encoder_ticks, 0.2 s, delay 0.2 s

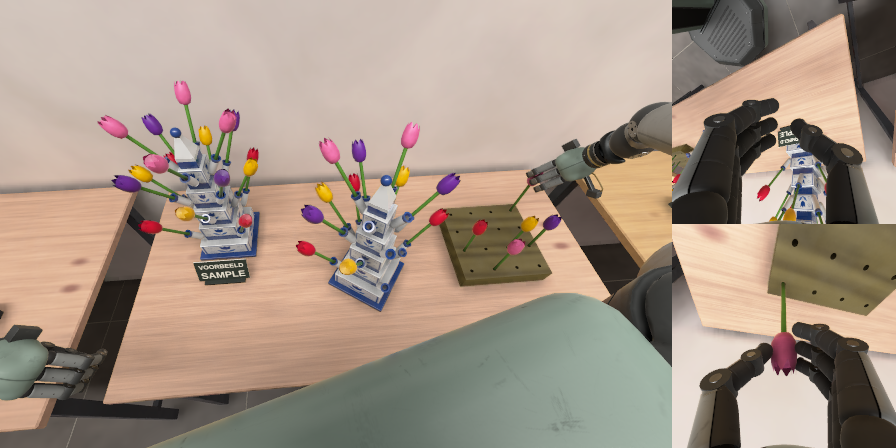R joints 84 76 -122 46 -34 34 -16, 484 -771 209, 41 4 -91, -10 100 0, 24, tips 0 -21 145, 23 18 146, 0 20 147, -23 18 147. L joints 101 94 -113 131 -68 0 -10, 349 363 275, 10 -25 -96, 71 70 -10, 14, tips 0 16 145, 23 -15 146, 0 -15 147, -23 -15 147. Torso joints 857. Base. Head -19 55. Camera 122 -25 832, 53 -18 -82, -32 -95 0
3004,2917,657,2576,1666,2430,1868,24,0,-21,145,23,18,146,0,20,147,-23,18,147,3198,3119,764,3535,1271,2048,1938,14,0,16,145,23,-15,146,0,-15,147,-23,-15,147,857,0,0,2048,1833,2679

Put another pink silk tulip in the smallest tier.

3225,3070,700,2774,1430,2315,1652,6,0,-16,143,23,15,145,0,15,145,-23,14,145,3198,3120,765,3536,1270,2048,1938,14,0,17,145,23,-15,146,0,-15,146,-23,-15,147,857,0,0,2048,1833,2679
